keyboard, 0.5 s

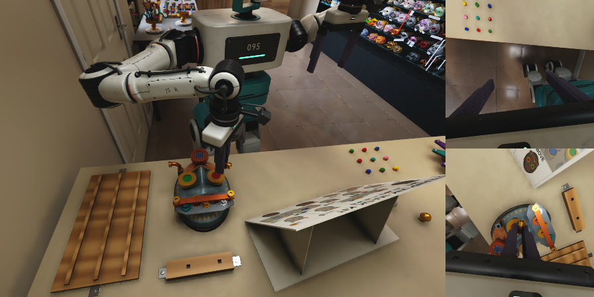R 13 448 380, -1 100 0, -44 0 -90, 11. L 378 297 726, 0 100 0, -93 0 -38, 128. Base. Camera 610, 3 70 71, 100 -4 0

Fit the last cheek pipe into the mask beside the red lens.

R> d1 f10 w58 q30 x4
